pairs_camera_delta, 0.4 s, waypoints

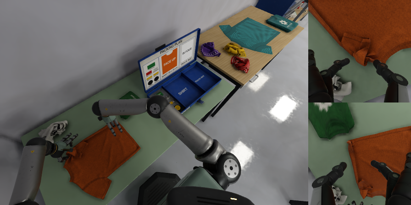R -293 125 946, -8 44 89, 56 76 -33, 58, tips 0 -41 145, 23 103 129, 0 35 147, -23 102 130. L -552 312 897, 2 38 92, -13 92 -38, 56, tips 0 42 145, 23 -101 130, 0 -32 145, -23 -102 130. Base. Camera 1053, 3 -52 -85

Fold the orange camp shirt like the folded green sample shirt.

R: position x=-13 y=-5 z=+81 rotation rx=+3.7 ry=-4.8 rz=-3.0 grip=-6 thumb thumb_x=+0 thumb_y=+5 thumb_z=+0 index index_x=+0 index_y=+1 index_z=-1 middle middle_x=+0 middle_y=-1 middle_z=+0 ring ring_x=+0 ring_y=+0 ring_z=-1 | L: position x=+28 y=+19 z=+1 rotation rx=-6.8 ry=+10.4 rz=+25.3 grip=+3 thumb thumb_x=+0 thumb_y=-3 thumb_z=+0 index index_x=+0 index_y=-1 index_z=+0 middle middle_x=+0 middle_y=-7 middle_z=+1 ring ring_x=+0 ring_y=-1 ring_z=-1 | base forward=+0 left=+0 turn_left=+0.0
